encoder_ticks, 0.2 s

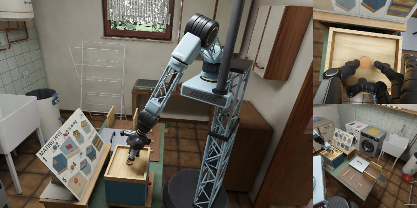R joints -98 57 -20 107 -10 9 154, 236 654 262, 32 14 -94, 54 -84 6, 38, tips 0 -25 176, 30 109 168, 0 36 178, -30 -25 119. Torso joints 831. Camera -323 1296 1012, 48 -76 -45, -83 -56 6
933,2698,1818,3260,1934,2151,3806,38,0,-25,176,30,109,168,0,36,178,-30,-25,119,831

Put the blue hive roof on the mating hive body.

942,2687,1830,3268,1866,2149,3715,38,0,-26,176,30,109,168,0,36,178,-30,-25,119,831
